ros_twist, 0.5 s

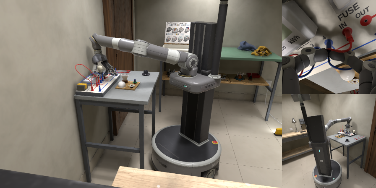R 551 -414 866, 0 21 -98, -100 -4 -1, 2, tips 0 -14 159, 30 107 171, 0 11 160, -30 106 171. Base. Camera 1254 1045 1396, -54 -74 -39, -80 60 -1

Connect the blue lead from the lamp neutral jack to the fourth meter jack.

twist: {linear: {x: 0.001, y: 0.001, z: -0.018}, angular: {x: 0.00, y: 0.00, z: 0.00}}
gripper: {position: 0.000}
thumb: {thumb_x: 0.000, thumb_y: 0.000, thumb_z: 0.000}
index: {index_x: 0.000, index_y: 0.003, index_z: -0.001}
middle: {middle_x: 0.000, middle_y: 0.000, middle_z: 0.000}
ring: {ring_x: 0.000, ring_y: -0.014, ring_z: 0.006}
cmd_vel: {linear: {x: 0.000, y: 0.000}, angular: {z: 0.000}}
